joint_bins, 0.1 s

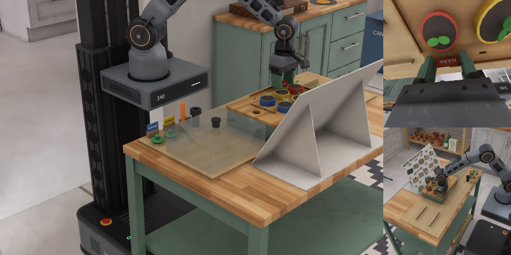R joints -27 36 92 -1 52 28, 506 202 96, 0 0 -100, 0 -100 0, 54. Torso joints 502. Camera 1665 -1309 833, -66 62 -43, 69 73 -1

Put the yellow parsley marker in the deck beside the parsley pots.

128 127 128 128 129 128 146 128
